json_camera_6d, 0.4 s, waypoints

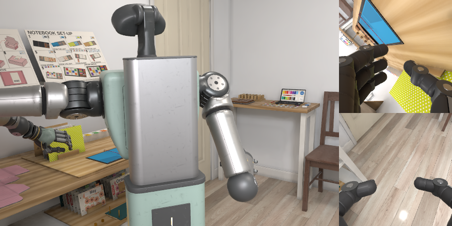R 324 265 1626, 12 36 93, 99 0 -13, 48, tips 0 -34 129, 23 103 129, 0 32 131, -23 100 131. L -459 148 1440, 54 42 73, -76 61 22, 22, tips 0 21 145, 23 -19 146, 0 -19 146, -23 -19 146. Base. Camera 1300, -3 -98 -19
{"right": {"position": [0.324, 0.265, 1.626], "rotation": [0.046, -0.934, 0.353, 0.991, -0.001, -0.132], "gripper": 0.048, "thumb": [0.000, -0.034, 0.129], "index": [0.023, 0.103, 0.129], "middle": [0.000, 0.032, 0.131], "ring": [-0.023, 0.100, 0.131]}, "left": {"position": [-0.459, 0.148, 1.440], "rotation": [0.353, 0.676, -0.647, -0.764, 0.607, 0.218], "gripper": 0.022, "thumb": [0.000, 0.021, 0.145], "index": [0.023, -0.019, 0.146], "middle": [0.000, -0.019, 0.146], "ring": [-0.023, -0.019, 0.146]}, "base": [0.000, 0.000, 0.000]}

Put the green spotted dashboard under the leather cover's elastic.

{"right": {"position": [0.324, 0.265, 1.626], "rotation": [0.047, -0.934, 0.354, 0.991, -0.001, -0.133], "gripper": 0.048, "thumb": [0.000, -0.034, 0.129], "index": [0.023, 0.103, 0.129], "middle": [0.000, 0.032, 0.130], "ring": [-0.023, 0.103, 0.128]}, "left": {"position": [-0.535, 0.131, 1.433], "rotation": [0.244, 0.930, -0.274, -0.785, 0.355, 0.507], "gripper": 0.022, "thumb": [0.000, 0.021, 0.145], "index": [0.023, -0.019, 0.146], "middle": [0.000, -0.019, 0.146], "ring": [-0.023, -0.019, 0.146]}, "base": [0.000, 0.000, 0.000]}
